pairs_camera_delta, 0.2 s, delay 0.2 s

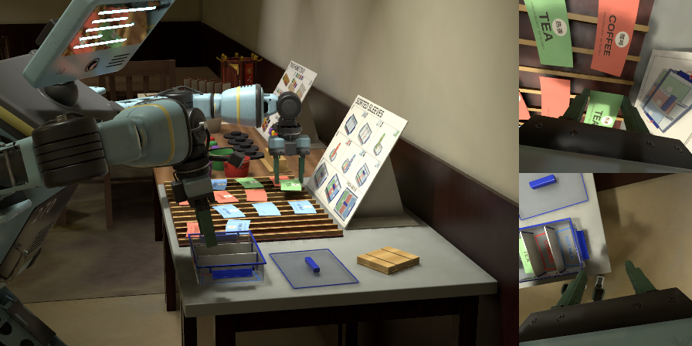R -98 115 1537, 20 94 26, 21 22 -95, 68. L 82 17 2279, 1 97 25, 100 -3 8, 56. Base. Camera 625, 0 -97 -25

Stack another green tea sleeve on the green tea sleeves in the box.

R: position x=+0 y=+0 z=+0 | L: position x=-23 y=-19 z=-92 rotation rx=+1.3 ry=+14.0 rz=+2.2 grip=-2 | base forward=+0 left=+0 turn_left=+0.0
